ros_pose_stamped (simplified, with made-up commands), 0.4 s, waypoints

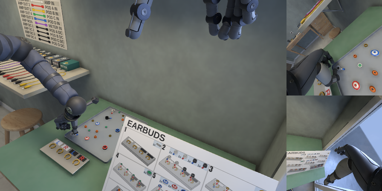R 480 -100 582, 0 0 -100, 100 0 0, 96, tips 15 -12 123, 21 106 124, 4 106 125, -13 107 122, -28 104 102. L 312 428 32, 0 0 -100, 50 -86 0, 9, tips 18 -30 106, 18 -65 108, 6 -43 74, -10 -40 66, -22 -39 60. Base. Camera 350 -301 618, 34 80 -49, 93 -37 6
right_pose: {position: {x: 0.4798, y: -0.0999, z: 0.5822}, orientation: {x: -0.707, y: -0.707, z: 0.000, w: 0.000}}
right_gripper: {position: 0.0960}
right_thumb: {thumb_x: 0.0149, thumb_y: -0.0120, thumb_z: 0.1231}
right_index: {index_x: 0.0211, index_y: 0.1056, index_z: 0.1242}
right_middle: {middle_x: 0.0040, middle_y: 0.1063, middle_z: 0.1253}
right_ring: {ring_x: -0.0125, ring_y: 0.1067, ring_z: 0.1216}
right_little: {little_x: -0.0282, little_y: 0.1044, little_z: 0.1022}
left_pose: {position: {x: 0.3117, y: 0.4280, z: 0.0321}, orientation: {x: -0.965, y: -0.261, z: 0.000, w: 0.001}}
left_gripper: {position: 0.0093}
left_thumb: {thumb_x: 0.0175, thumb_y: -0.0297, thumb_z: 0.1060}
left_index: {index_x: 0.0175, index_y: -0.0645, index_z: 0.1078}
left_middle: {middle_x: 0.0063, middle_y: -0.0434, middle_z: 0.0743}
left_ring: {ring_x: -0.0099, ring_y: -0.0402, ring_z: 0.0662}
left_little: {little_x: -0.0216, little_y: -0.0392, little_z: 0.0596}
base: {forward: 0.0000, left: 0.0000, turn_left: 0.000}

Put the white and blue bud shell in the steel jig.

right_pose: {position: {x: 0.4800, y: -0.0999, z: 0.5821}, orientation: {x: -0.707, y: -0.707, z: 0.000, w: 0.000}}
left_pose: {position: {x: 0.3121, y: 0.4279, z: 0.0095}, orientation: {x: -0.966, y: -0.257, z: 0.002, w: -0.001}}
left_gripper: {position: 0.0094}
left_thumb: {thumb_x: 0.0170, thumb_y: -0.0301, thumb_z: 0.1053}
left_index: {index_x: 0.0173, index_y: -0.0646, index_z: 0.1079}
left_middle: {middle_x: 0.0062, middle_y: -0.0435, middle_z: 0.0745}
left_ring: {ring_x: -0.0100, ring_y: -0.0403, ring_z: 0.0665}
left_little: {little_x: -0.0213, little_y: -0.0390, little_z: 0.0601}
base: {forward: 0.0002, left: 0.0000, turn_left: -0.001}
